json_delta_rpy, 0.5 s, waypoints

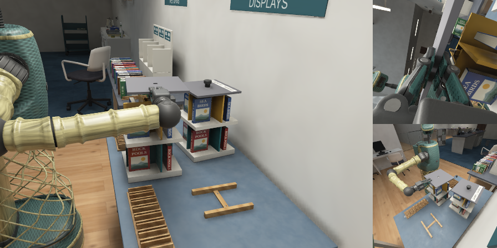R 599 -552 406, 16 99 2, 0 2 -100, 10. Base. Camera 276 -1562 725, 38 84 -39, 92 -40 4

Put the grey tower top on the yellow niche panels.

{"arm": {"position": {"x": -6.0, "y": 9.8, "z": -31.8}, "rotation": {"roll": 0.4, "pitch": -0.3, "yaw": 3.5}, "grip": 0.00}}
